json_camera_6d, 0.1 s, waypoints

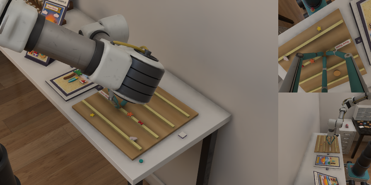R -69 38 1334, 1 76 64, 31 -62 72, 11, tips 0 -11 198, 11 6 198, -10 6 198. Base. Camera 925, 0 -76 -65
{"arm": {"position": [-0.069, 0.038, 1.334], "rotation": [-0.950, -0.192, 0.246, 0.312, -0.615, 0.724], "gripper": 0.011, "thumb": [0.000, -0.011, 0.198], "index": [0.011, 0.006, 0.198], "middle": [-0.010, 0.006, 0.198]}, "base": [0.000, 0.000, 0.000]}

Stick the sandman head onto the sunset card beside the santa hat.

{"arm": {"position": [-0.071, 0.032, 1.330], "rotation": [-0.950, -0.201, 0.237, 0.311, -0.614, 0.726], "gripper": 0.000, "thumb": [0.000, 0.000, 0.194], "index": [-0.004, -0.002, 0.192], "middle": [0.005, -0.002, 0.192]}, "base": [0.000, 0.000, 0.000]}
